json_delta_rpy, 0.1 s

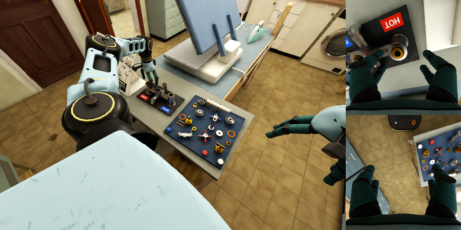R 411 -18 332, 0 0 -100, 0 100 0, 112, tips 19 -66 131, 19 66 131, -19 66 131, -19 -66 131. L 375 685 93, 0 0 -100, 2 100 0, 79, tips 19 47 131, 19 -48 131, -19 -47 131, -19 47 131. Base. Head 54 53. Camera 97 62 634, 35 48 -81, 81 -59 0

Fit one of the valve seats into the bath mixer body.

{"left": {"position": {"x": -5.9, "y": 5.0, "z": 2.4}, "rotation": {"roll": 0.1, "pitch": 0.1, "yaw": 11.1}, "grip": 0.70, "index": {"index_x": 0.0, "index_y": 1.2, "index_z": 0.2}}}
